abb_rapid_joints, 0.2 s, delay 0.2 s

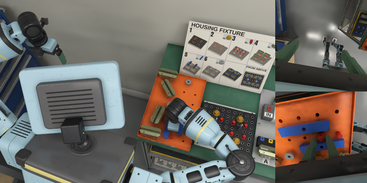R joints 122 62 -95 130 91 -88 -29, 395 -258 56, 0 1 -100, -99 -11 0, 25. L joints 8 134 51 99 135 -101 41, 413 293 362, 0 0 -100, 0 -100 0, 110. Torso joints 384. Base. Camera -37 -343 1294, 40 22 -89, 35 -93 -8
T_ROB_R: MoveAbsJ [122.4,61.9,-94.5,129.6,90.7,-87.7,-29.0], vmax, fine, tool0;
T_ROB_R: g_MoveTo 25.5;
T_ROB_L: MoveAbsJ [7.6,134.5,50.9,98.9,134.7,-100.7,41.3], vmax, fine, tool0;
T_ROB_L: g_MoveTo 110.0;
Set_torso [384.3];
Set_base [0.0,0.0,0.0];

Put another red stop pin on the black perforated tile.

T_ROB_R: MoveAbsJ [120.1,61.9,-95.6,129.6,87.9,-86.0,-28.9], vmax, fine, tool0;
T_ROB_R: g_MoveTo 22.5;
Set_base [0.0,0.2,0.0];
